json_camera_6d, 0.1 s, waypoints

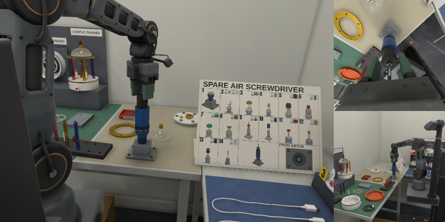R -80 -58 740, -5 93 36, 73 28 -63, 46. Base. Camera 447, 5 -93 -36
{"arm": {"position": [-0.080, -0.058, 0.740], "rotation": [0.683, -0.235, 0.692, 0.729, 0.278, -0.626], "gripper": 0.046}, "base": [0.000, 0.000, 0.000]}

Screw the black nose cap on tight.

{"arm": {"position": [-0.080, -0.057, 0.740], "rotation": [0.693, -0.231, 0.683, 0.720, 0.281, -0.635], "gripper": 0.021}, "base": [0.000, 0.000, 0.001]}
